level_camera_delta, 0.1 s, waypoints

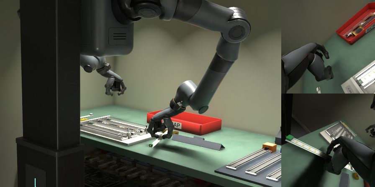R 88 441 1580, 0 100 0, -88 0 48, 5, tips 18 30 108, 25 58 109, 6 45 65, -13 42 58. L -118 345 1992, 0 100 -2, -73 -1 -68, 14, tips 18 -25 108, 26 -67 109, 6 -44 74, -13 -40 66. Base. Camera 1331, 0 16 99, 100 -2 0

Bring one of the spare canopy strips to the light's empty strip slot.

R499473499500500500495t501503499i500496498m500500500r500499500 L500500500501501501501t500500500i500501501m500500500r500500499 B500500500
